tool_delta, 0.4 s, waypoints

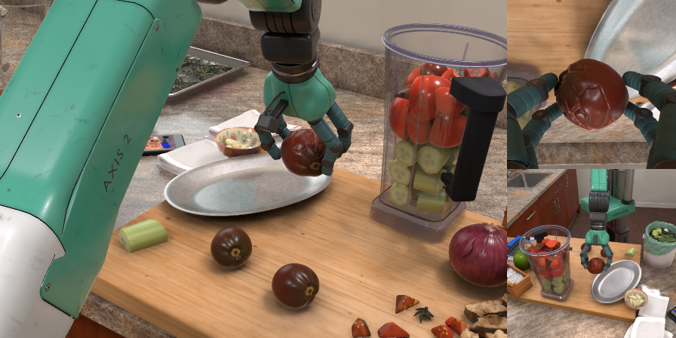R 95 414 856, 19 93 32, -86 0 52, 66, tips 19 -42 147, 18 40 147, -18 40 147, -18 -40 147. Camera 1455, 2 46 89, 100 -4 0

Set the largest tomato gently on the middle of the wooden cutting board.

R556424478500500501485t500503500i500495499m500495499r500507500
